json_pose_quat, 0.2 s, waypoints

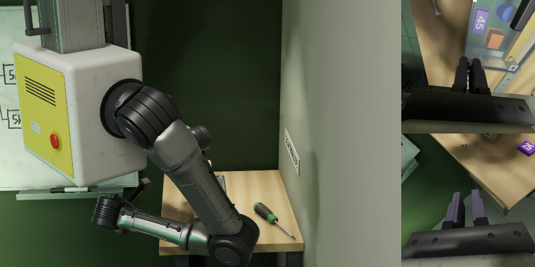R 179 59 69, 75 42 -51, 36 -91 -22, 15. L 374 66 73, 0 0 -100, 81 -59 0, 8. Base. Camera -624 -1296 884, 56 75 -34, 80 -61 -2
{"right": {"position": [0.179, 0.059, 0.069], "rotation": [0.185, -0.861, -0.112, -0.460], "gripper": 0.015}, "left": {"position": [0.374, 0.066, 0.073], "rotation": [0.001, -0.891, -0.454, -0.002], "gripper": 0.008}, "base": [0.000, 0.000, 0.000]}

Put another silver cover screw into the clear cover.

{"left": {"position": [0.374, 0.066, 0.070], "gripper": 0.000}}
